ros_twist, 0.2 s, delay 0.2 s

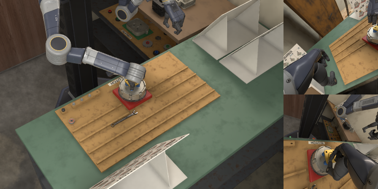R 462 -45 108, -3 2 -100, -76 65 3, 1, tips 18 34 106, 19 56 108, 7 44 73, -10 41 65, -21 39 58. L 362 260 202, 0 0 -100, -100 -1 0, 24, tips 16 -20 106, 16 -74 108, 6 -44 74, -10 -40 66, -22 -39 59. Base. Camera 1306 -699 1303, -49 42 -76, 61 79 3

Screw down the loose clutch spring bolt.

right_twist: {linear: {x: 0.003, y: -0.002, z: 0.002}, angular: {x: 0.01, y: -0.01, z: -1.33}}
right_gripper: {position: 0.000}
right_thumb: {thumb_x: 0.000, thumb_y: 0.000, thumb_z: 0.000}
right_index: {index_x: 0.002, index_y: -0.006, index_z: -0.002}
right_middle: {middle_x: 0.000, middle_y: 0.000, middle_z: -0.006}
right_ring: {ring_x: 0.000, ring_y: 0.000, ring_z: -0.010}
right_little: {little_x: -0.001, little_y: 0.000, little_z: -0.006}
left_twist: {linear: {x: 0.000, y: 0.000, z: 0.000}, angular: {x: 0.00, y: 0.00, z: 0.00}}
left_gripper: {position: 0.024}
left_thumb: {thumb_x: 0.000, thumb_y: 0.000, thumb_z: 0.000}
left_index: {index_x: 0.000, index_y: 0.000, index_z: 0.000}
left_middle: {middle_x: 0.000, middle_y: 0.000, middle_z: 0.000}
left_ring: {ring_x: 0.000, ring_y: 0.000, ring_z: 0.000}
left_little: {little_x: 0.000, little_y: 0.000, little_z: 0.000}
cmd_vel: {linear: {x: 0.000, y: 0.000}, angular: {z: 0.00}}
